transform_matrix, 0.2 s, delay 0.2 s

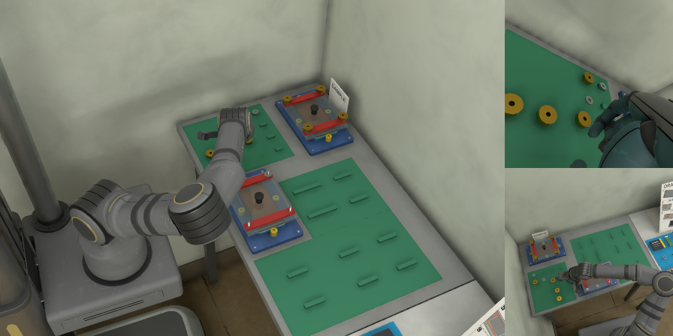R 412 191 862, -1 -1 -100, 52 86 -1, 16, tips 14 19 91, 14 59 92, 5 36 62. Base. Camera 89 -765 1923, 23 62 -75, 94 -35 0
matrix: -0.855 0.518 -0.007 0.412 0.518 0.855 -0.010 0.191 0.001 -0.012 -1.000 0.862; gripper: 0.016; thumb: 0.014 0.019 0.091; index: 0.014 0.059 0.092; middle: 0.005 0.036 0.062
base: 0.000 0.000 0.000

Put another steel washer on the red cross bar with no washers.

matrix: -0.623 0.782 0.001 0.466 0.782 0.623 -0.005 0.276 -0.005 -0.002 -1.000 0.851; gripper: 0.017; middle: 0.005 0.037 0.061
